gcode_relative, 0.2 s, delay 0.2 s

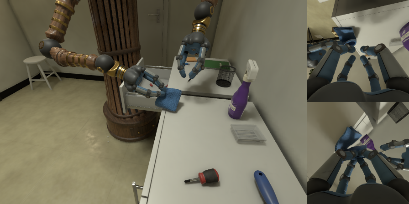R 740 -162 871, 71 60 -36, 29 21 93, 4, tips 0 -12 179, 11 -1 179, -4 11 178, -13 2 180. L 772 -45 940, 34 -54 -77, 30 84 -46, 28, tips 0 24 179, 24 0 179, 0 -24 179, -24 0 179. Camera 1188 -504 1223, -67 45 -59, 56 83 -1

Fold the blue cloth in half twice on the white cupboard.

T1 G91 G1 X-1.1 Y0.5 Z-1.2 A-1.4 B-0.5 C1.0 S0.0
T2 G91 G1 X0.0 Y0.0 Z0.0 A0.0 B0.0 C0.0 S28.2
